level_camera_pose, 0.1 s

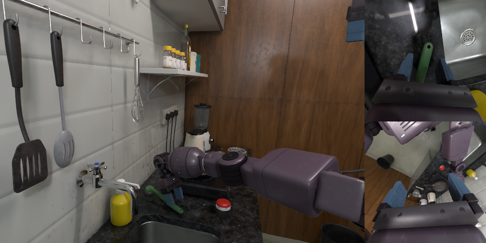R 500 -126 628, 0 100 0, -87 0 -49, 94. L -13 520 856, 34 90 -26, -60 0 -80, 52. Camera 568, 1 20 98, 100 -4 0
R625469407500600500413500451094 L497630464534590474440500420052

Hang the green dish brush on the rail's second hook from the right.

L497632464535590475441501419052
